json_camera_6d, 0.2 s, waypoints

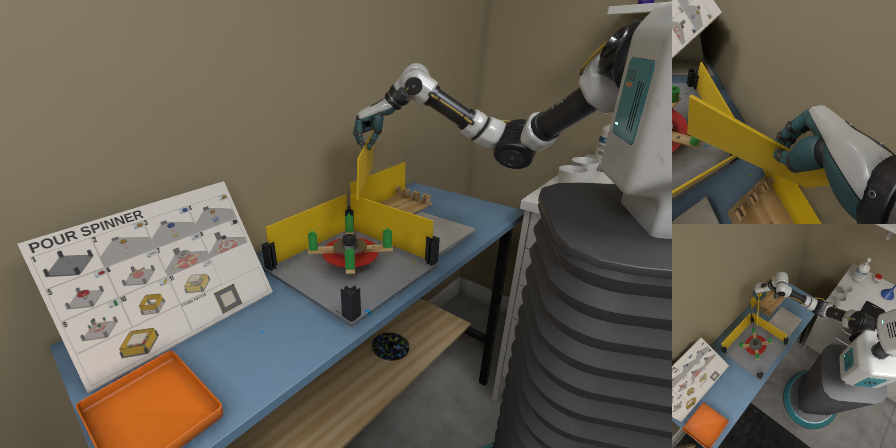R 89 -232 1134, -9 87 49, -96 -21 19, 0, tips 15 38 125, 24 53 126, 7 54 125, -10 43 56, -22 42 51. Base. Camera 573, -5 -90 -44
{"arm": {"position": [0.089, -0.232, 1.134], "rotation": [-0.264, 0.449, -0.853, -0.960, -0.208, 0.188], "gripper": 0.000, "thumb": [0.015, 0.038, 0.125], "index": [0.024, 0.053, 0.126], "middle": [0.007, 0.054, 0.125], "ring": [-0.010, 0.043, 0.056], "little": [-0.022, 0.042, 0.051]}, "base": [0.000, 0.000, 0.000]}

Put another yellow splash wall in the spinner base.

{"arm": {"position": [0.058, -0.218, 1.085], "rotation": [-0.110, 0.460, -0.881, -0.990, -0.134, 0.054], "gripper": 0.000, "thumb": [0.016, 0.054, 0.119], "index": [0.022, 0.045, 0.123], "middle": [0.006, 0.048, 0.122], "ring": [-0.011, 0.044, 0.055], "little": [-0.022, 0.042, 0.050]}, "base": [0.000, 0.000, 0.000]}
